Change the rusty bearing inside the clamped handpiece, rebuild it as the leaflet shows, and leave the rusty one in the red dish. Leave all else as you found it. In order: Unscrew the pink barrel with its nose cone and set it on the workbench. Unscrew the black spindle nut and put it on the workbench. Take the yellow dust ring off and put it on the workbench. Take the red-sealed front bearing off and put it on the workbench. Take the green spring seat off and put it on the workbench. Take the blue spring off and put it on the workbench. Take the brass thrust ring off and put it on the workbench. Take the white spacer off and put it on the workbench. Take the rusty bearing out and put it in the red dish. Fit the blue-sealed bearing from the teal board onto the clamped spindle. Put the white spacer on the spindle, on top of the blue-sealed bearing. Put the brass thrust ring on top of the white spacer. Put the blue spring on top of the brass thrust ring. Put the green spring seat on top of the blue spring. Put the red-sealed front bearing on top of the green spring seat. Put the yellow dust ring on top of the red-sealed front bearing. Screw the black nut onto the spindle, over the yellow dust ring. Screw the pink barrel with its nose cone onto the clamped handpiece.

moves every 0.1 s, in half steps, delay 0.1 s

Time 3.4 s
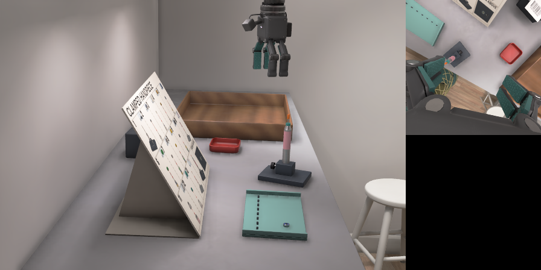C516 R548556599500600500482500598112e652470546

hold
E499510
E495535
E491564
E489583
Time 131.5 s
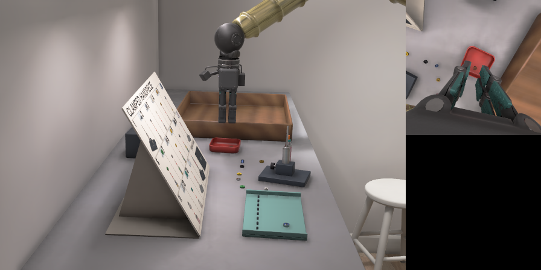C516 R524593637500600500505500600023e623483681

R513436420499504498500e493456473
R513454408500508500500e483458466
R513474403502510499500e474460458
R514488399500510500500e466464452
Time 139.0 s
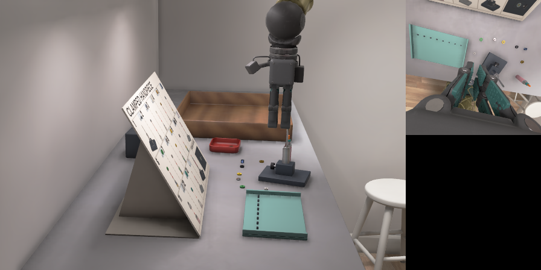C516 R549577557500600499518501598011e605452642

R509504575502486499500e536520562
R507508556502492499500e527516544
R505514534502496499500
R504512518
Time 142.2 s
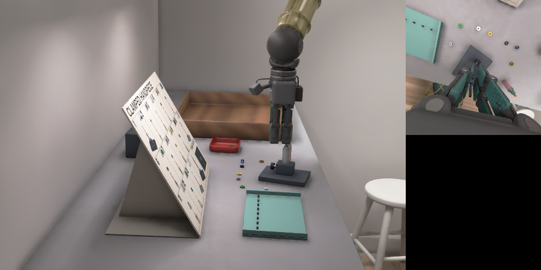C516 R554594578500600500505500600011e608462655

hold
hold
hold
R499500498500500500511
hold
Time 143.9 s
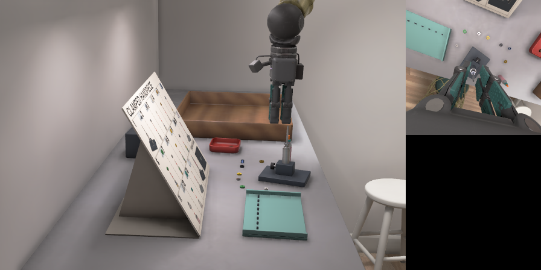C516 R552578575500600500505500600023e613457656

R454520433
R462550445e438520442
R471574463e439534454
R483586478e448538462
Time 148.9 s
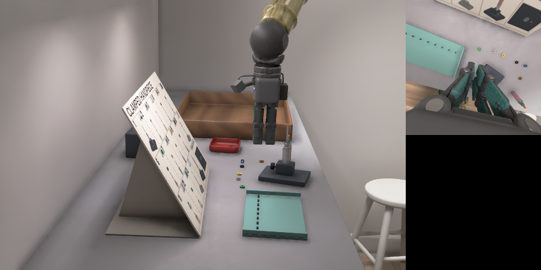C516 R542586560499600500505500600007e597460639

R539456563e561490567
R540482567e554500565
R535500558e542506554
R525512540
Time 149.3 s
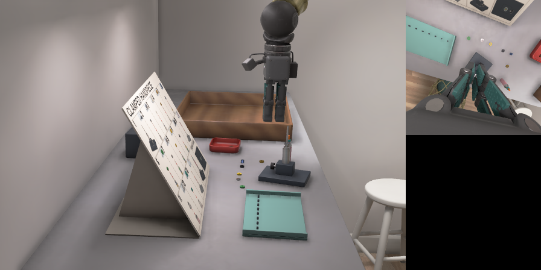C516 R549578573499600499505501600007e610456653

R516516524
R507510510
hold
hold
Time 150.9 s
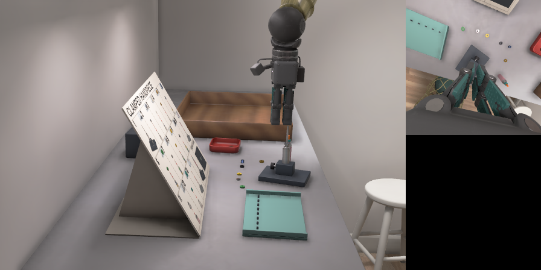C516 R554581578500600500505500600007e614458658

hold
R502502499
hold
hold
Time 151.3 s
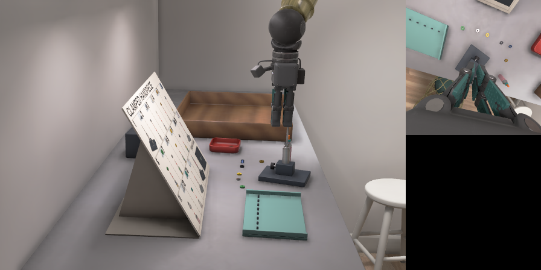C516 R555582578500600500505500600007e614458658

R500500500
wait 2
R499516498e491510499
R499530498e484514495
R500540500e481514491
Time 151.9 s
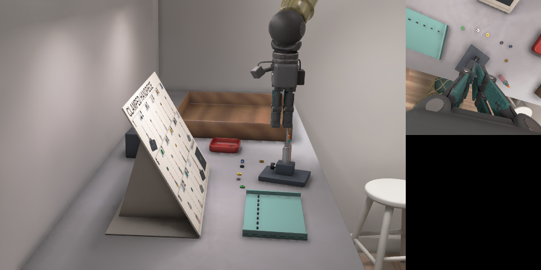C516 R555584578500600500505500600007e613459658

R500542500e478514490
R500534500e483512493
R500522500e488508495
R500510500
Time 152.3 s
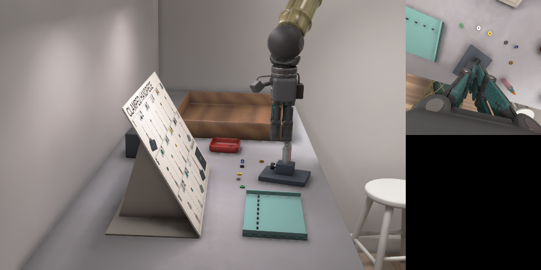C516 R555592578500600500505500600007e609462656

hold
hold
R500500500500500500515
hold
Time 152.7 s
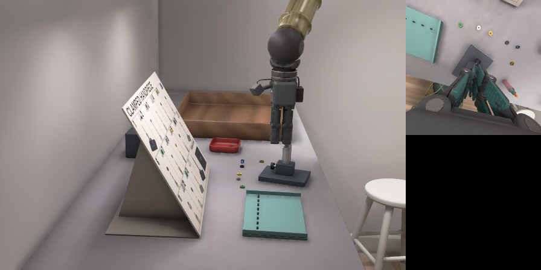C516 R555594578500600500505500600007e608462656

hold
hold
R501498497
R501488497
R501476497
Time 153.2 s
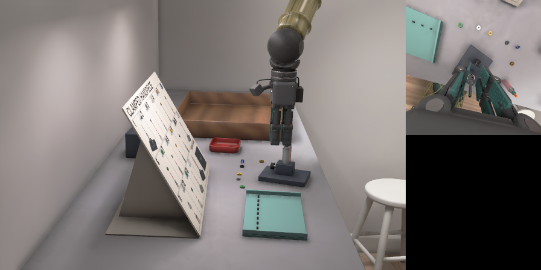C516 R555594578500600500505500600023e608462656

R502464499
R500454500e523488512
R499450498e525488513
R499452504e525488513
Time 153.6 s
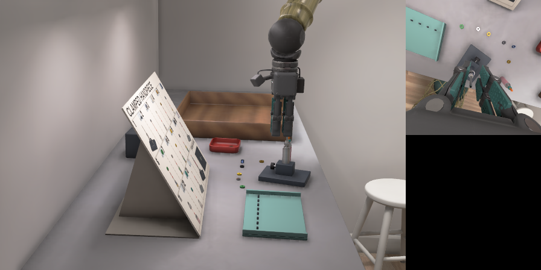C516 R555586578500600500505500600023e612459658

R492462528502504499500e529498524
R482474556500510500500
R474490582500520500500
R470504596500530500500e535520544
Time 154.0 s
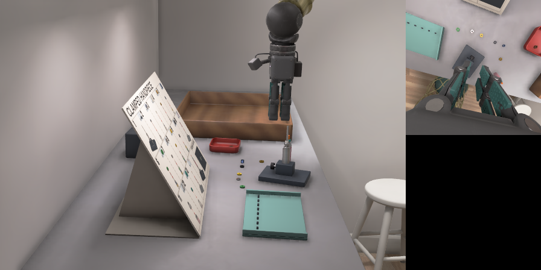C516 R553578584500600500508500600023e619459664

R473524593502536499500e525528540
R475544586502536499500e512530530
R480566569502530499500e495528516
R487584550502522499500e479530507
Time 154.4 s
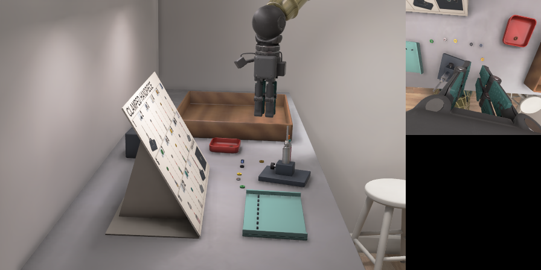C516 R546583604500600499532500595023e625465672

R489592533503512501500e468532498
R493592519e462534493
R499580509e466530492
R501564502e470524491
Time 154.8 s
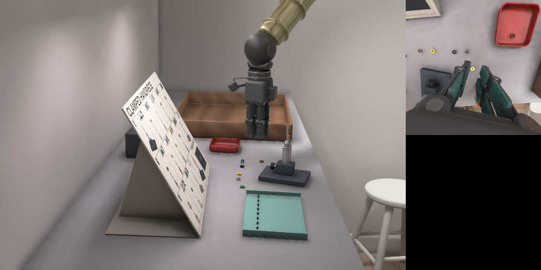C516 R544602612501600500542500591023e618473673

R502546499
R501530497
R499516498
R500506500
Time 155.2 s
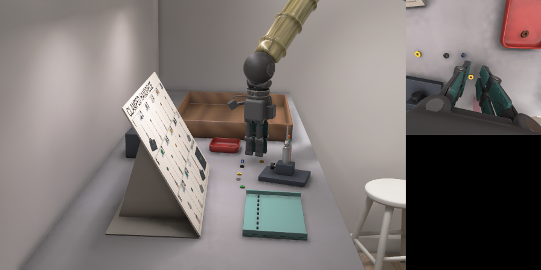C516 R544613613501600500542500591023e613476671

R502502499
hold
hold
hold
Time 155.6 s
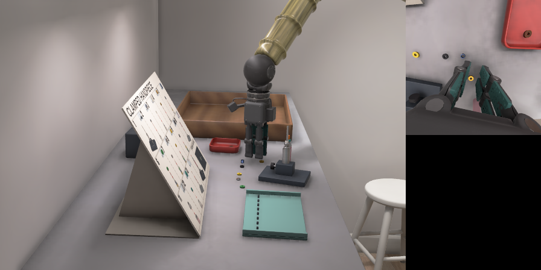C516 R544614613500600500542500591023e613477670

R500508500
R502518499
R502518499
R499512498
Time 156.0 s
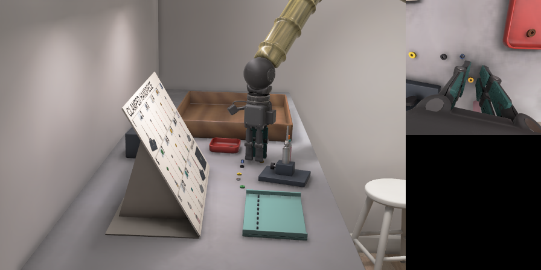C516 R544617613500600500542500591023e611477670

R502506499
R502504499
hold
hold
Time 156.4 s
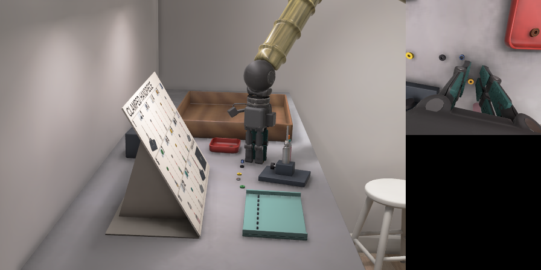C516 R544618613500600500542500591023e611478669

R500502500500500500491
hold
R502502499
hold
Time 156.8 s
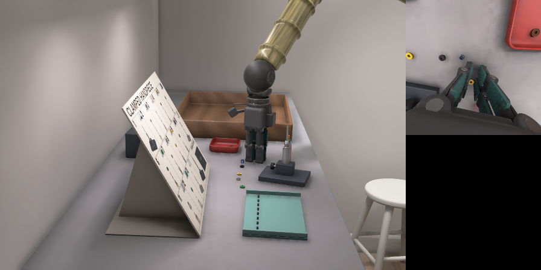C516 R544618613500600500542500591014e611478670

hold
R502502499500500500496
hold
R502502499502500499496
Re499504503
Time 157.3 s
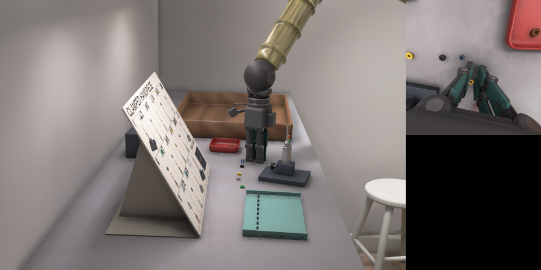C516 R544618613500600500542500591013e611478670

R500502500500500500500
hold
hold
R500484500
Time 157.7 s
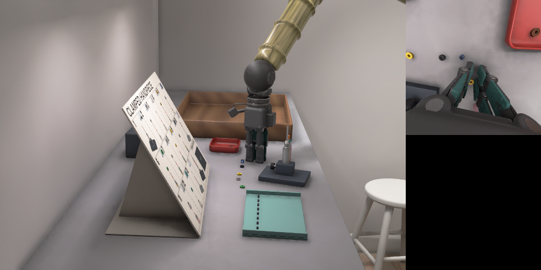C516 R544618613500600500542500591012e611479671

R501464497
R503438495
R502420493e537470511
R503408489e542468512
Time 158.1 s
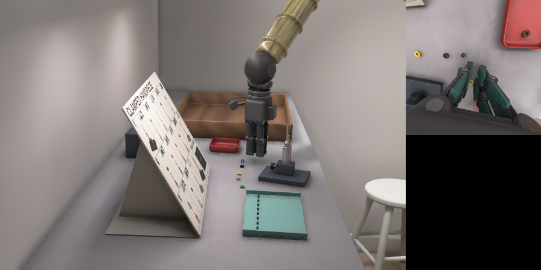C516 R544611613500600500542500591012e615475671

R505404484e540462506
R506406473501496497500e531462499
R510412459501492497500e520464491
R512424439499480498500e507466483
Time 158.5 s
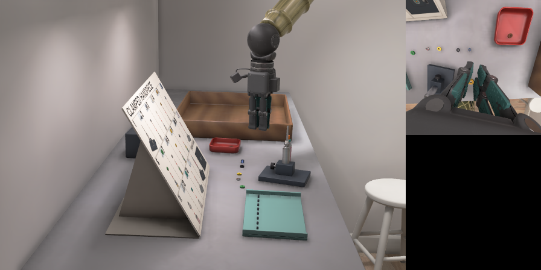C516 R545591609500600500541500591012e623468673

R514440424500470500500e494470475
R518466412500464500500e478476465
R521486407499464498500e466482458
R520498416499470498500e465488461
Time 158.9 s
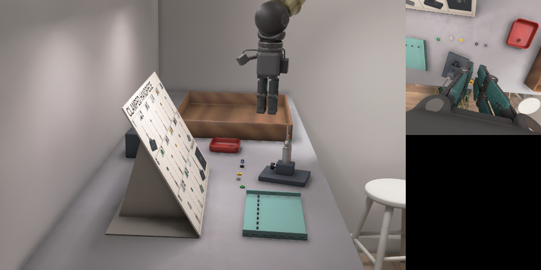C516 R548578594500600501522499598012e622460667

R516504432497478499500
R511510455498488501500
R508514472498496501500
R504510486
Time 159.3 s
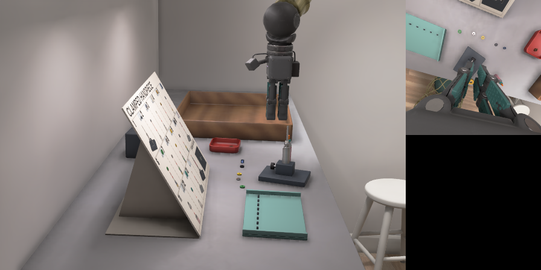C516 R552579579500600501505499600012e615458659

hold
hold
hold
hold
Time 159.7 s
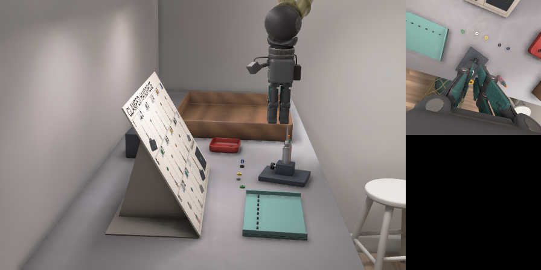C516 R552580578500600500505500600012e614458658

hold
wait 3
R508502499
R513506500
R511506501
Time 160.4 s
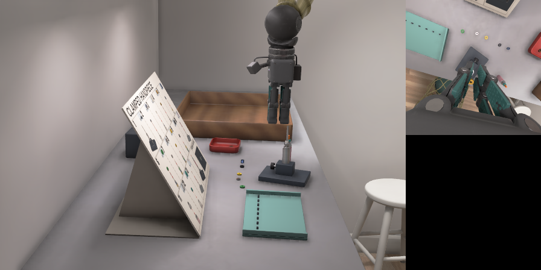C516 R553580578500600500505500600012e614458658

R508506499
R504506499
R501506497
hold
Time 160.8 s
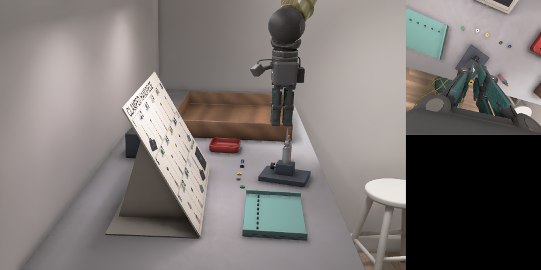C516 R554582578500600500505500600012e614458658

R500502500e497506505
hold
R500502500
hold
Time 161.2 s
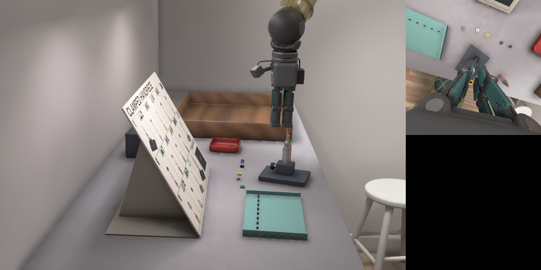C516 R554582578500600500505500600012e614458658

hold
hold
R502512499
R502526499
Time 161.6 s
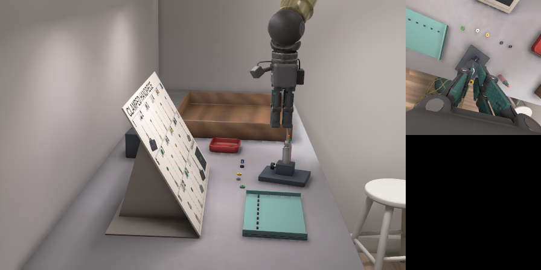C516 R554583578500600500505500600012e614459658

R500534500
R500536500e484516497
R500528500
R500520500
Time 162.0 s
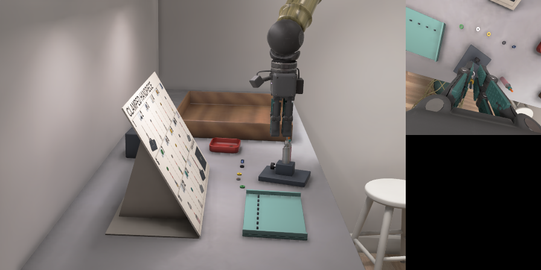C516 R554589578501600500505500600012e610460657

hold
hold
hold
R502500499500500500510
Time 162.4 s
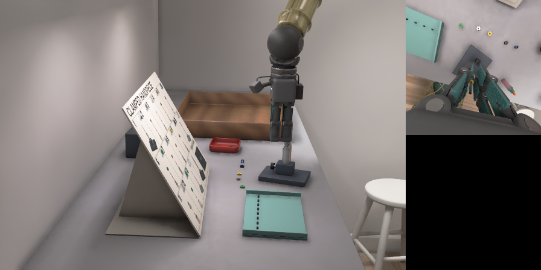C516 R554592578500600500505500600012e609461656

hold
R500500500
hold
hold
R501490497
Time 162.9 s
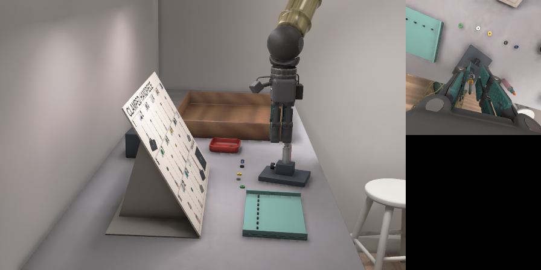C516 R554592578500600500505500600023e609462656

R502478499
R502468499
R501460497e518490511
R499456498e521490512
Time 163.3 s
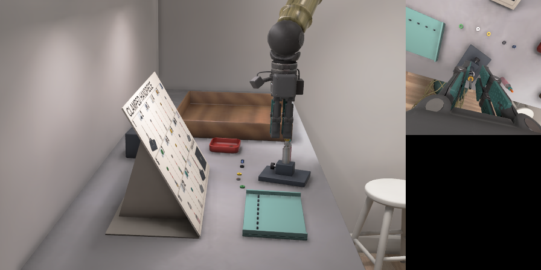C516 R554589578500600500505500600023e611460657

R497458503e520490510
R481466525e521500519
R461476548e520512529
R446490569e515524533
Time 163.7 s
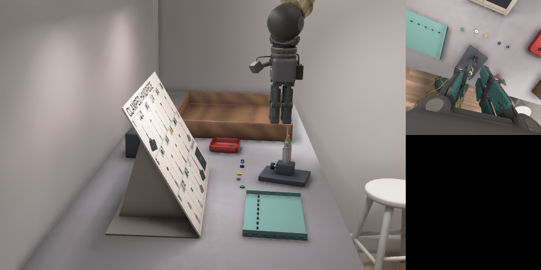C516 R553579580500600500505500600023e616458660

R437502579e508530531
R437520579e500536525
R441538573e489538518
R450562562e478540511
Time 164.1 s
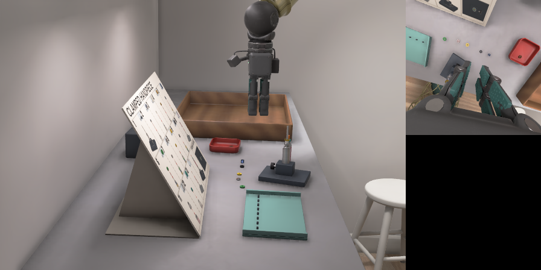C516 R540580596501600499505501600023e618465667

R459580551e469540501
R471592534e465540496
R482594523e464540493
R491586511e467534489
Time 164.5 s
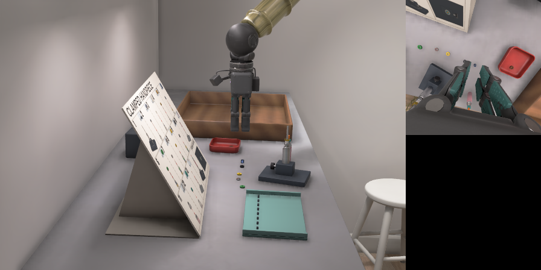C516 R530596608501600500505500600023e612474668

R497572503e471528488
R499550498e479518492
R501532497e486512494
R501518497e492506496
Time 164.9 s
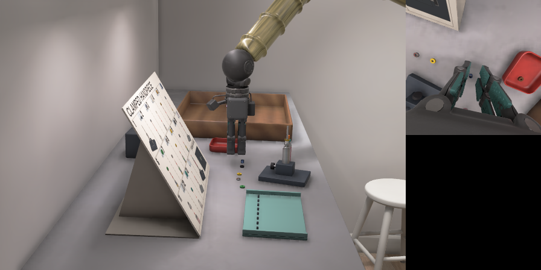C516 R529612610501600500505500600023e605481666

R502508499
hold
hold
R502508499
